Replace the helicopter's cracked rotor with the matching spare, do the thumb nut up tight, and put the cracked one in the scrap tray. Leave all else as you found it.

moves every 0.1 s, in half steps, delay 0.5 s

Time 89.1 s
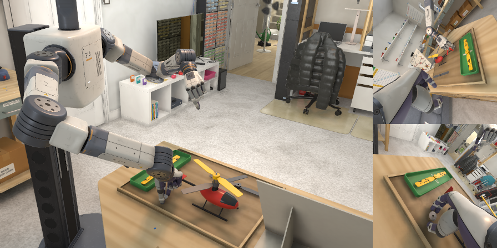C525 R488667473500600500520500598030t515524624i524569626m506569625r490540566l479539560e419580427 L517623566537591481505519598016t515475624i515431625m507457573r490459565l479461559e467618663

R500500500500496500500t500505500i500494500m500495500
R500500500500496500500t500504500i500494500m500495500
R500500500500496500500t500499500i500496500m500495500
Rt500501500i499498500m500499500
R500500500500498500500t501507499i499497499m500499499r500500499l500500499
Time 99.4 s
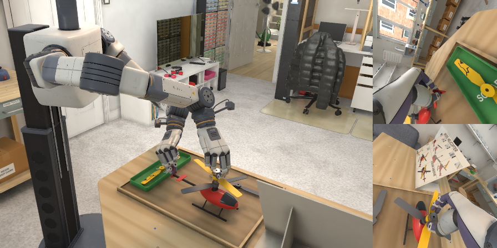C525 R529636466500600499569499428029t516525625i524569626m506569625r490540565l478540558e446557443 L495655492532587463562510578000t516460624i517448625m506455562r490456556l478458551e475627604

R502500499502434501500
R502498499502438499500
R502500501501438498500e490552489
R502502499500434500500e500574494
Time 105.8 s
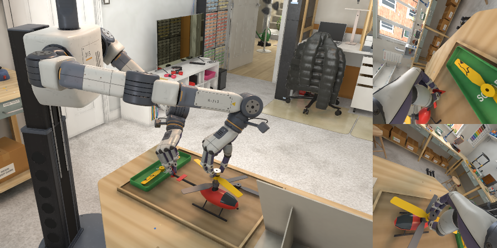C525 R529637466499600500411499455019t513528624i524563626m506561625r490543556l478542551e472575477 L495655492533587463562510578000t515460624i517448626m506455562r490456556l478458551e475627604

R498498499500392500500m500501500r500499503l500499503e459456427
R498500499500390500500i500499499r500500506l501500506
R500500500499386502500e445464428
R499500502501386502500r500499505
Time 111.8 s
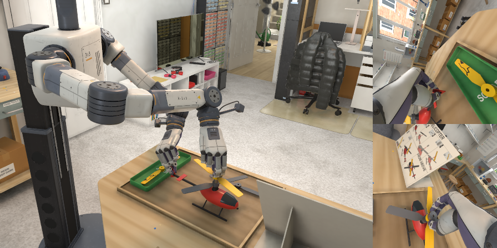C525 R529637466501600500495500400017t513530624i524563625m507561625r490543556l478542551e458577452 L495654492533587463562510578000t515460624i517448626m506455562r490456556l478458551e475627604

R499502498500556500500
R501498498t505512497i499494498
R501500498502504501500
hold
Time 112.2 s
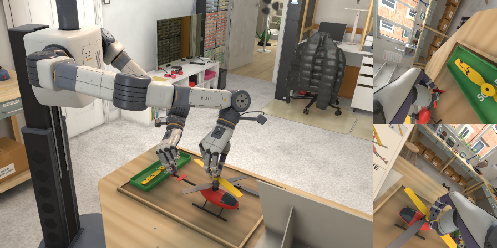C525 R529637466500600499424499435017t514531624i524564626m506562625r490543556l478542551e469576470 L495655492533587463561510578000t515460624i517448626m506455562r490456556l478458551e475627604

hold
R500500500502498501500t503509498i499494499m500497499
R500500500502496501500t501503499i500498499m500499499
R501500498500490500500t500499500i500501500m500501500
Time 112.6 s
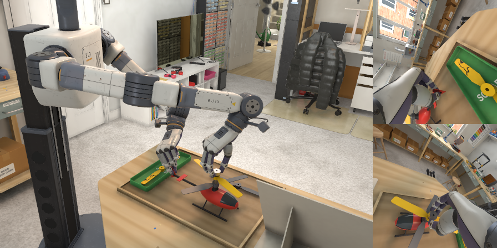C525 R529637466500600499410499456017t515531624i524565625m506562625r490543556l478542551e472576477 L495655492533587463562510578000t515460624i517448626m506455562r490456556l478458551e475627604

R501500498500478500500t500497500i500503500m500503500e496482484
R501500498502446501500t500496500i500505500m500505500
R501500498501412502500i500503500
R498500499501394502500
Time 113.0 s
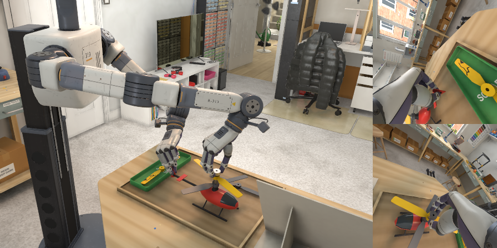C525 R529637466500600499411499454018t515531624i524565625m505562625r490543556l478542551e472576476 L495655492533587463562510578000t515460624i517448626m506455562r490456556l478458551e475627604

R498498501500388500500t500499500m500502500r500499502l500499503e452458423
R498500501500386500500t500499500r500498506
R498500501501384502500t500499500l500499503e441466427
R498500501501386502500r500499504
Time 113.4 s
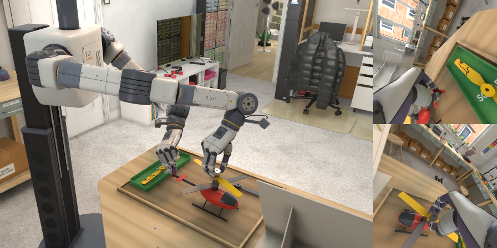C525 R529637466500600499434499425026t515527624i524569625m505567625r490543556l478542551e468571468 L495655492532587463562510578000t516460624i517448626m506455562r490456556l478458551e475627604

R498500501502388501500l500500502
R498500499502386501500e423490432
R500500500502386501500m501500500r500500502l501499503
R500500500501398498500l501499503
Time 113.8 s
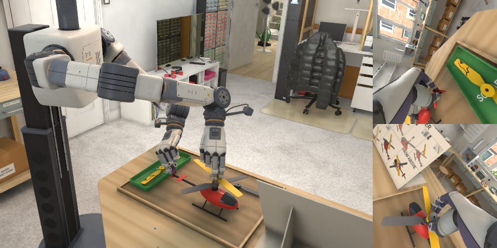C525 R529637465500600499525499403029t515525624i524569625m505569625r490541561l478540554e457563452 L495655492532587463562510578000t516460624i517448626m506455562r490456556l478458551e475627604

R500500500501414498500r500500502e450496468
R501500498502424501500r500500502
R502498499502430501500l500500501
R501500498502438501500r500499501
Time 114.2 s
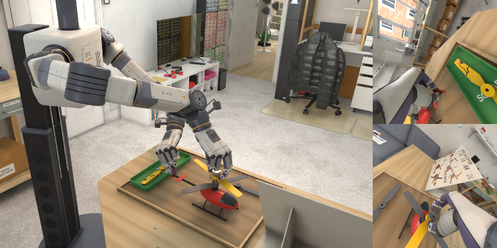C525 R529637466499600499584500446029t515525624i524569625m506569625r490541562l478540556e441561438 L495655492532587463562510578000t516460624i517448626m506455562r490456556l478458551e475627604

R501500498502442499500r500499501
R502500499501442498500e497534495
R502500499500436500500e501558496
R500500500500432500500e510572503 Le498498499
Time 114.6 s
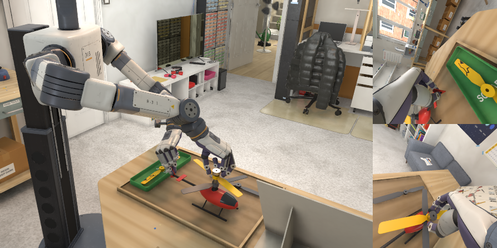C525 R529637466500600499600500503029t515525624i524569625m506569625r490541565l479539559e433561433 L495655492533587463562510578000t516460624i517448626m506455562r490456556l478458551e475627604

R499502498500430500500e522568512
R500502500498420499500e540566527
R500500500500404500500
R502502501500394500500
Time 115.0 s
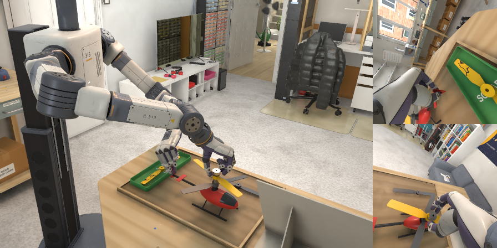C525 R529636465500600500585500552029t515525624i524569625m506569625r490540566l478539559e432569432 L495655492533587463562510578000t516460624i517448626m506455562r490456556l478458551e475628604

R502500501500394500500
R501498502500410500500
R501494502498450499500
R500496500
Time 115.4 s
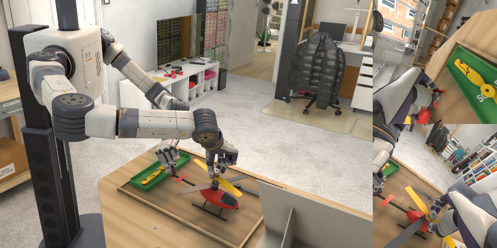C525 R529637465500600500537500593029t515525624i524569625m506569625r490540566l478539559e440582437 L494655492533587463562510578000t516460624i517448626m506455562r490456556l478458551e475628604

R497498497498498501500
hold
R502500501
hold
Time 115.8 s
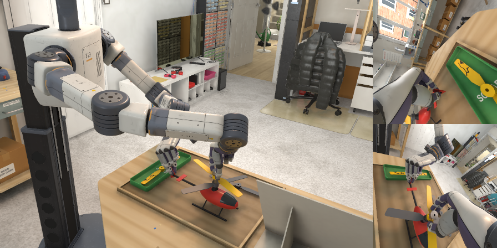C525 R529637466500600501487499599029t515525624i524569625m506569625r490540566l478539559e457583452 L495655492532587463562510578000t516460624i517448626m506455562r490456556l478458551e475628604

Rt500504500i500495500m500495500
R501500498500502500500
Rt500504500i500494500m500495500
R500500500500504500500t500504500i500494500m499500500
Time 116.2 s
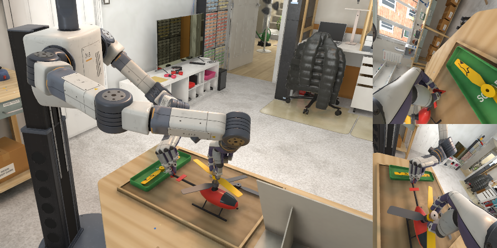C525 R529637465500600501486499599029t515525624i524569625m506569625r490540566l478539559e457583453 L495655492533587463562510578000t516460624i517448626m506455562r490456556l478458551e475628604

R501500502498504499500i499499500m500501500
R500500500498504499500t500499500i499498499m500499499
R500500500t500504499i499496499m500496499r500500499
R501502502500502500500t501509497i499493498m500494498r500500497l501500497
